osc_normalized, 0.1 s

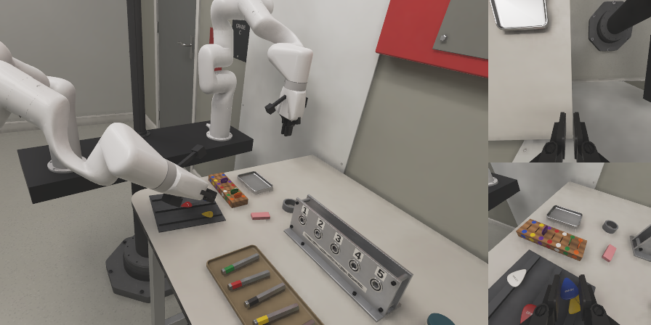R 607 -98 66, -6 79 -60, 96 20 17, 25. L 479 330 140, 0 0 -100, -99 13 0, 10. Camera 1190 -485 537, -66 59 -46, 61 78 11

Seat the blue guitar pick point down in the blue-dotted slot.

[-0.036, 0.043, 0.016, -0.069, -0.060, 0.063, 0.62, 0.000, -0.001, 0.000, 0.000, 0.000, 0.000, 0.78]
